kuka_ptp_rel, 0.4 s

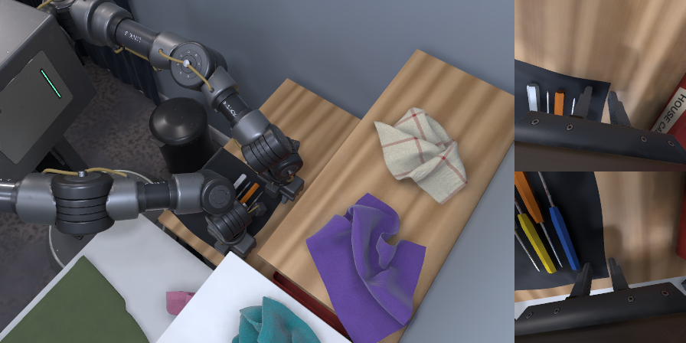R joints 98 -15 -135 45 -59 39 -102, 635 -15 813, -2 0 -100, 98 -19 -2, 30. L joints 94 -1 -126 37 -72 32 30, 676 168 813, -3 0 -100, 98 -19 -3, 30. Torso joints 644. Base. Camera 858 -269 1842, -23 41 -88, 90 44 -3

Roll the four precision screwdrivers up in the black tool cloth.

R: PTP_REL {A1 0.16, A2 0.32, A3 0.58, A4 0.82, A5 -0.07, A6 -0.59, A7 0.28}
R: GRIP(24.2)
L: PTP_REL {A1 0.06, A2 0.52, A3 0.76, A4 0.99, A5 -0.09, A6 -0.86, A7 0.31}
L: GRIP(23.0)
